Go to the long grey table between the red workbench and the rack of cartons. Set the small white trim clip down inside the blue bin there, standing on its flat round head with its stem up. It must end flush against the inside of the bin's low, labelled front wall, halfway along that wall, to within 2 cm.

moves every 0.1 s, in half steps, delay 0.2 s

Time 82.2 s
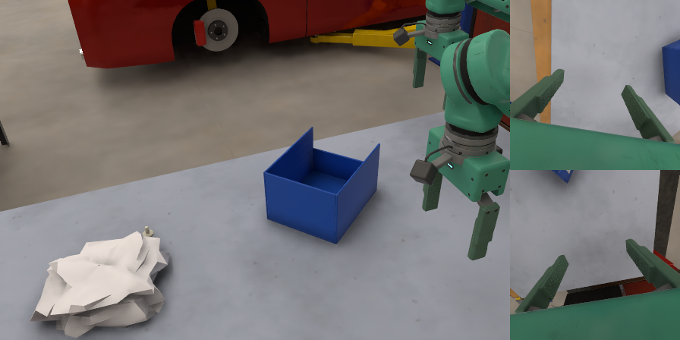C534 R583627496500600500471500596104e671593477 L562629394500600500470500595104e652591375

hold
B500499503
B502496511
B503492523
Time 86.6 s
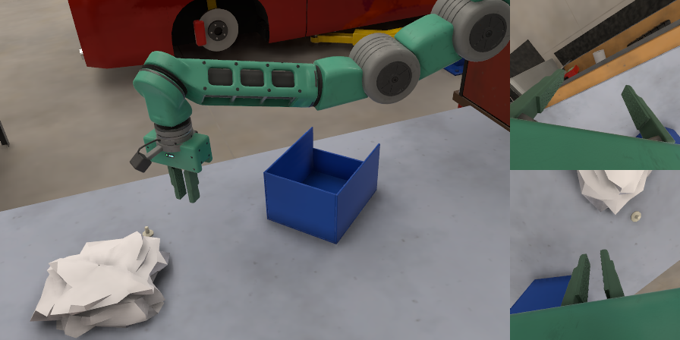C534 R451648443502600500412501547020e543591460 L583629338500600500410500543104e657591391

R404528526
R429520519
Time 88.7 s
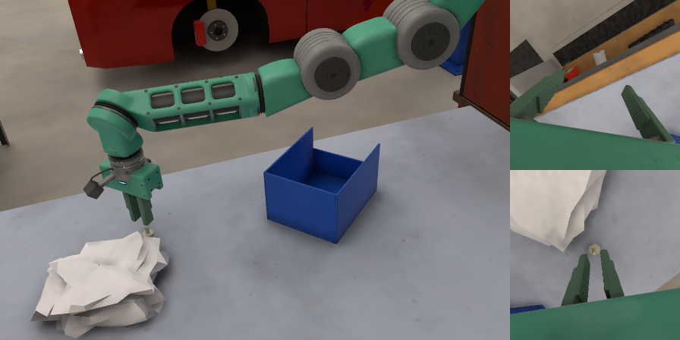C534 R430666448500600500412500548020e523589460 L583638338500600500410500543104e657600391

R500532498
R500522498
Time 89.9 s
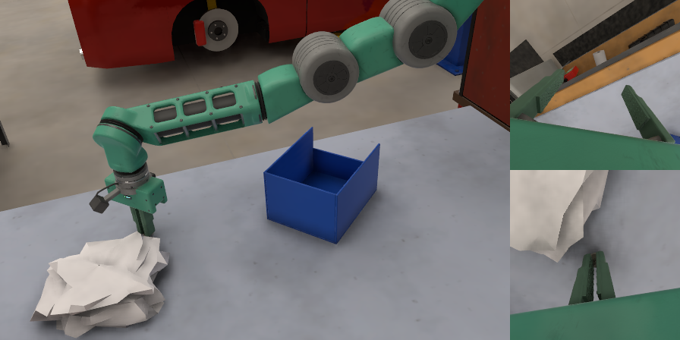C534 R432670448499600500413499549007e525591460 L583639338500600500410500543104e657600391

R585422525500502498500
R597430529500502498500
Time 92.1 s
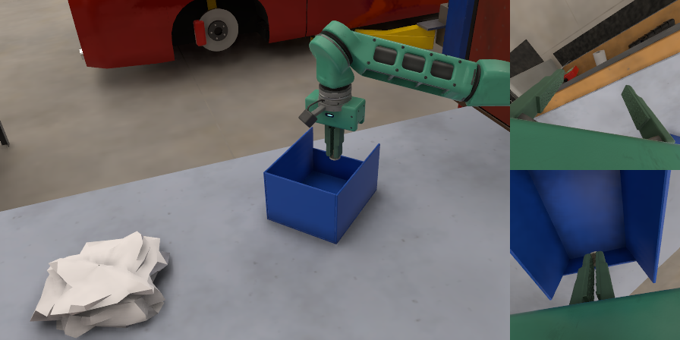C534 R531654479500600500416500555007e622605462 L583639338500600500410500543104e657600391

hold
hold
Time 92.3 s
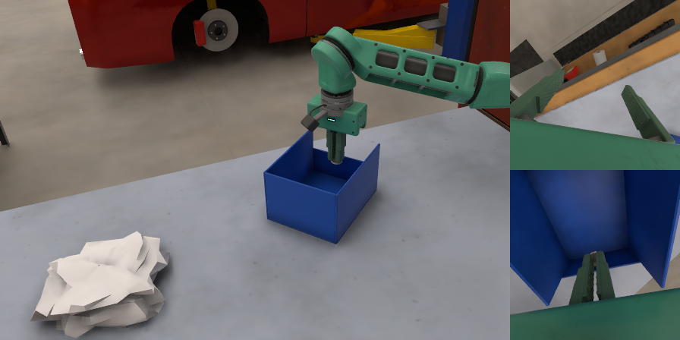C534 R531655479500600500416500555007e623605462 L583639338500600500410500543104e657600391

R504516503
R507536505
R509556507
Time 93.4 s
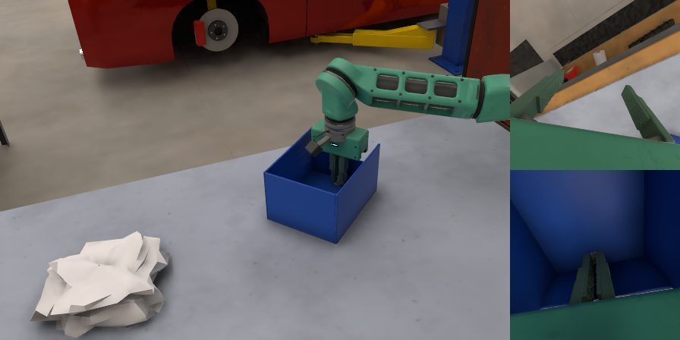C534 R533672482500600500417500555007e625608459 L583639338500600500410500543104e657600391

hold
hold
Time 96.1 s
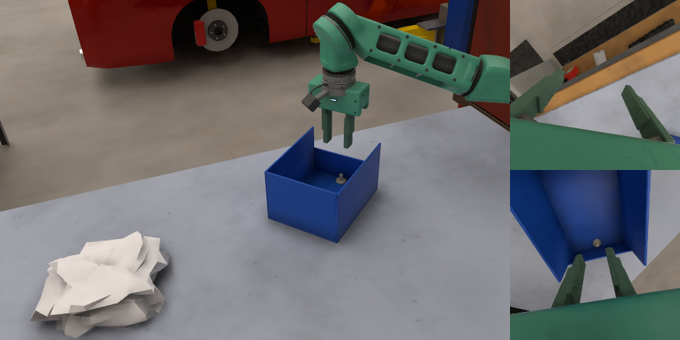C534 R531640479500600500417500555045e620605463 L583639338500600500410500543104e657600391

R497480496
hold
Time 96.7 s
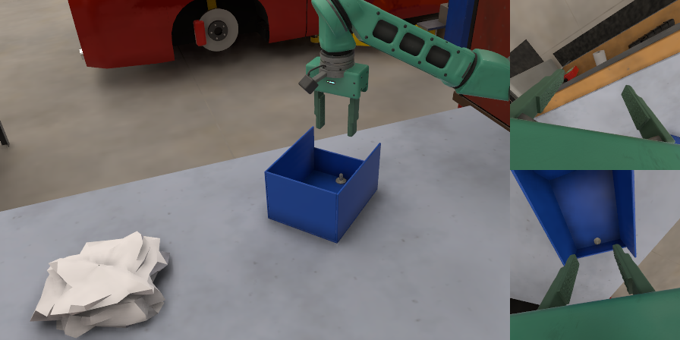C534 R530634477500600500417500555059e617605464 L583639338500600500410500543104e657600391

hold
hold
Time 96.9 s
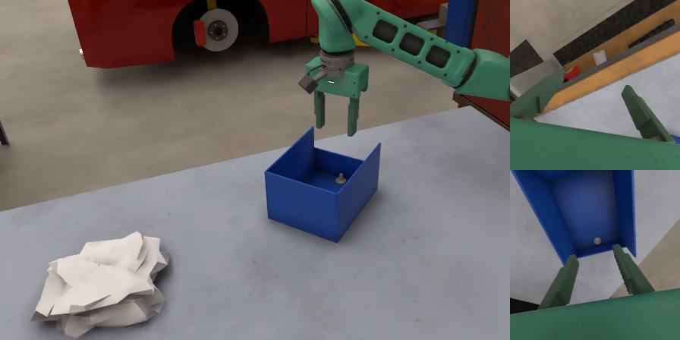C534 R530634477500600500417500555059e617605464 L583639338500600500410500543104e657600391

hold
hold
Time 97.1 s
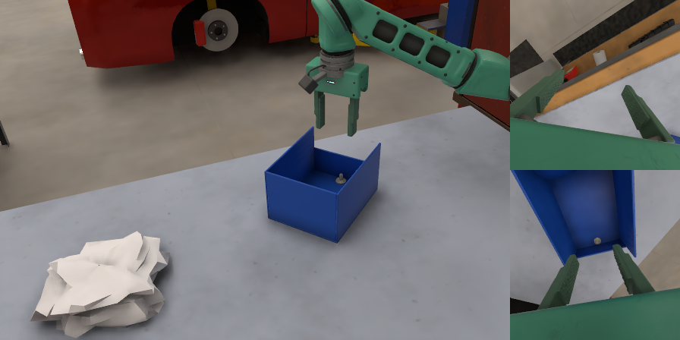C534 R530634477500600500417500555059e617605464 L583639338500600500410500543104e657600391

hold
hold
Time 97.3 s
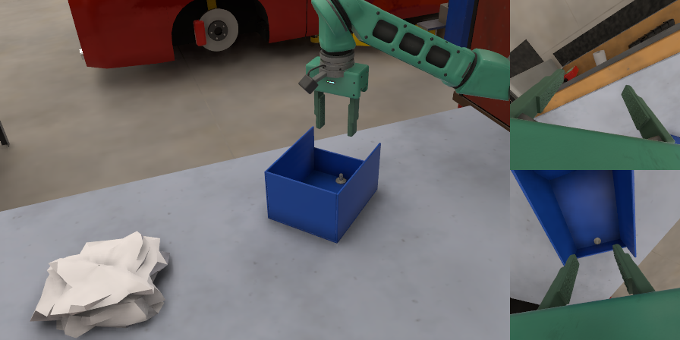C534 R530634477500600500417500555059e617605464 L583639338500600500410500543104e657600391

done
